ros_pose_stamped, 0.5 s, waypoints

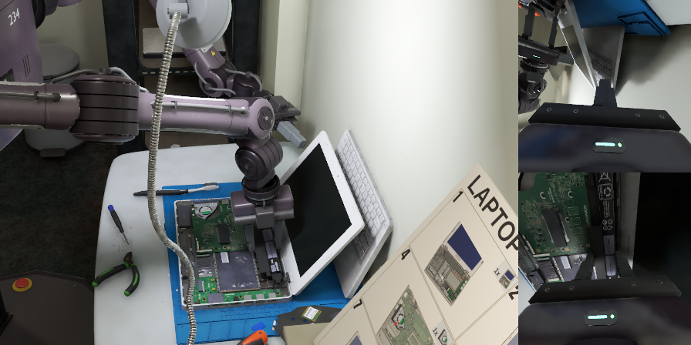R 561 69 35, 8 3 -100, 93 35 9, 40. L 584 314 118, 72 -68 -13, 64 72 -26, 0. Base. Camera 718 -893 916, -14 79 -59, 98 21 4
right_pose: {position: {x: 0.5610, y: 0.0690, z: 0.0351}, orientation: {x: 0.571, y: 0.820, z: 0.037, w: 0.025}}
right_gripper: {position: 0.0397}
left_pose: {position: {x: 0.5843, y: 0.3143, z: 0.1184}, orientation: {x: 0.185, y: 0.729, z: -0.321, w: 0.576}}
left_gripper: {position: 0.0000}
base: {forward: 0.0000, left: 0.0000, turn_left: 0.000}

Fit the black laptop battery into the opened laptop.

right_pose: {position: {x: 0.5603, y: 0.0693, z: 0.0305}, orientation: {x: 0.571, y: 0.820, z: 0.039, w: 0.025}}
right_gripper: {position: 0.0329}
left_pose: {position: {x: 0.5840, y: 0.3144, z: 0.1189}, orientation: {x: 0.185, y: 0.729, z: -0.321, w: 0.576}}
left_gripper: {position: 0.0027}
base: {forward: 0.0001, left: -0.0002, turn_left: 0.000}
